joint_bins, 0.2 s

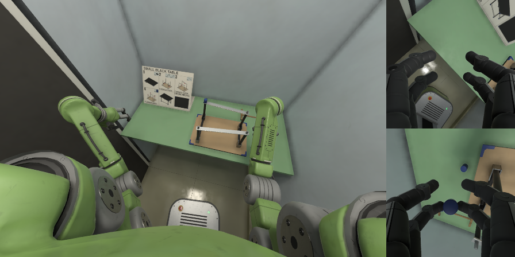R joints 6 -13 65 67 32 -138 -52, 513 -331 227, 12 -35 -93, 3 94 -35, 32, tips 19 -24 147, 18 23 146, -18 16 144, -18 -17 145. L joints 40 -20 67 87 69 -137 153, 465 427 301, 50 5 -86, 59 -75 30, 42, tips 19 29 147, 18 -29 147, -18 -28 147, -18 29 147. Torso joints 795. Base. Camera 104 9 830, 56 7 -83, 12 -99 0

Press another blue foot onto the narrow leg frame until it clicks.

123 131 127 127 128 122 105 65 128 128 128 128 128 128 128 128 128 128 128 128 128 128 128 128 128 128 128 85 128 128 128 128 128 128 128 128 128 128 128 128 128 128 128 128
